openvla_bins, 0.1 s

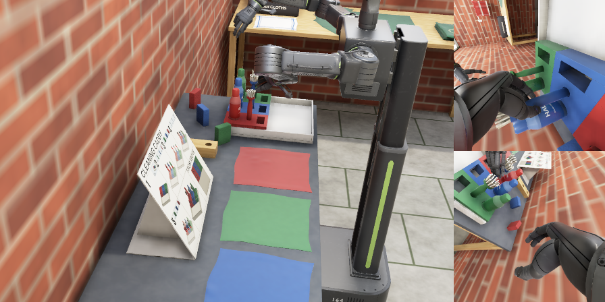R 56 -520 2353, -42 67 61, -46 42 -78, 50, tips 12 8 104, 20 70 106, 6 71 105, -8 34 55, -18 32 50. L 111 -245 2164, -81 44 38, -16 46 -88, 15, tips 15 -25 105, 18 -53 106, 3 -52 106, -10 -72 102, -23 -73 92. Base. Camera 996, 4 -87 -50

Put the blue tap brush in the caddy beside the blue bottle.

128 128 128 128 128 128 159 128 128 128 128 128 128 128 128 128 128 128 128 128 128 128 128 130 129 128 128 128 2 128 128 128 128 128 128 128 128 128 128 128 128 128 128 128 128 128 128
